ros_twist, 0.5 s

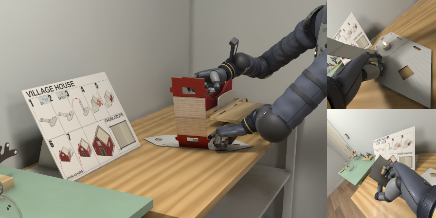R 485 8 232, 14 88 -46, 99 -15 1, 22, tips 17 23 107, 16 75 107, 6 45 63, -10 42 56, -22 42 51. L 415 -114 -9, 29 -6 -95, -94 19 -30, 0, tips 33 -78 95, 29 -110 121, 5 -40 64, -10 -38 59, -22 -37 55. Base. Camera 481 1485 520, 8 -97 -23, -100 -9 0

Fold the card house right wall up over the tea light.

right_twist: {linear: {x: 0.019, y: 0.124, z: -0.107}, angular: {x: -0.69, y: 0.11, z: -0.01}}
right_gripper: {position: 0.007}
right_thumb: {thumb_x: 0.000, thumb_y: 0.000, thumb_z: 0.000}
right_index: {index_x: 0.000, index_y: 0.000, index_z: 0.000}
right_middle: {middle_x: 0.000, middle_y: 0.000, middle_z: 0.000}
right_ring: {ring_x: 0.000, ring_y: 0.000, ring_z: 0.000}
right_little: {little_x: 0.000, little_y: 0.000, little_z: 0.000}
left_twist: {linear: {x: 0.000, y: 0.000, z: 0.000}, angular: {x: 0.00, y: 0.00, z: 0.00}}
left_gripper: {position: 0.000}
left_thumb: {thumb_x: 0.000, thumb_y: 0.000, thumb_z: 0.000}
left_index: {index_x: 0.000, index_y: 0.000, index_z: 0.000}
left_middle: {middle_x: 0.000, middle_y: 0.000, middle_z: 0.000}
left_ring: {ring_x: 0.000, ring_y: 0.000, ring_z: 0.000}
left_little: {little_x: 0.000, little_y: 0.000, little_z: 0.000}
cmd_vel: {linear: {x: 0.000, y: 0.000}, angular: {z: 0.000}}
